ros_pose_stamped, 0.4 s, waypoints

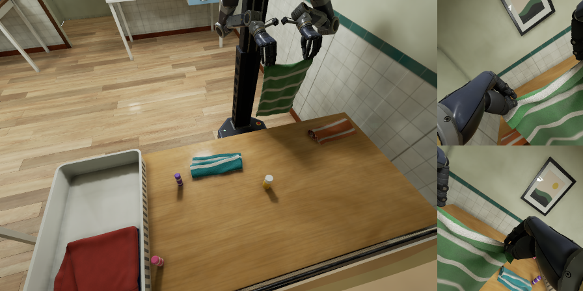R 381 -92 1225, 51 9 -85, 86 1 52, 0, tips 15 39 125, 21 53 126, 3 52 127, -13 47 122, -28 49 110. L 381 94 1224, 51 -9 -85, -86 0 -52, 0, tips 17 -36 125, 22 -52 126, 4 -50 126, -12 -47 122, -28 -49 109. Base. Camera 1155 -548 1733, -58 14 -80, 25 97 -1
right_pose: {position: {x: 0.3810, y: -0.0920, z: 1.2249}, orientation: {x: 0.668, y: 0.692, z: 0.221, w: 0.159}}
right_gripper: {position: 0.0000}
right_thumb: {thumb_x: 0.0152, thumb_y: 0.0392, thumb_z: 0.1245}
right_index: {index_x: 0.0205, index_y: 0.0529, index_z: 0.1259}
right_middle: {middle_x: 0.0026, middle_y: 0.0520, middle_z: 0.1268}
right_ring: {ring_x: -0.0127, ring_y: 0.0474, ring_z: 0.1219}
right_little: {little_x: -0.0277, little_y: 0.0493, little_z: 0.1095}
left_pose: {position: {x: 0.3805, y: 0.0935, z: 1.2244}, orientation: {x: -0.674, y: 0.687, z: -0.219, w: 0.159}}
left_gripper: {position: 0.0000}
left_thumb: {thumb_x: 0.0167, thumb_y: -0.0362, thumb_z: 0.1248}
left_index: {index_x: 0.0222, index_y: -0.0517, index_z: 0.1261}
left_middle: {middle_x: 0.0043, middle_y: -0.0503, middle_z: 0.1256}
left_ring: {ring_x: -0.0125, ring_y: -0.0471, ring_z: 0.1220}
left_little: {little_x: -0.0277, little_y: -0.0490, little_z: 0.1090}
base: {forward: 0.0000, left: 0.0000, turn_left: 0.000}

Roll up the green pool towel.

right_pose: {position: {x: 0.3806, y: -0.0917, z: 1.2099}, orientation: {x: 0.668, y: 0.692, z: 0.220, w: 0.159}}
right_gripper: {position: 0.0005}
right_thumb: {thumb_x: 0.0190, thumb_y: 0.0714, thumb_z: 0.1085}
right_index: {index_x: 0.0194, index_y: 0.0348, index_z: 0.1179}
right_middle: {middle_x: 0.0048, middle_y: 0.0395, middle_z: 0.1201}
right_ring: {ring_x: -0.0127, ring_y: 0.0480, ring_z: 0.1218}
left_pose: {position: {x: 0.3808, y: 0.0930, z: 1.2089}, orientation: {x: -0.674, y: 0.687, z: -0.219, w: 0.159}}
left_thumb: {thumb_x: 0.0189, thumb_y: -0.0698, thumb_z: 0.1089}
left_index: {index_x: 0.0186, index_y: -0.0311, index_z: 0.1165}
left_middle: {middle_x: 0.0049, middle_y: -0.0408, middle_z: 0.1206}
left_ring: {ring_x: -0.0125, ring_y: -0.0478, ring_z: 0.1218}
left_little: {little_x: -0.0276, little_y: -0.0490, little_z: 0.1087}
base: {forward: 0.0000, left: 0.0001, turn_left: 0.000}
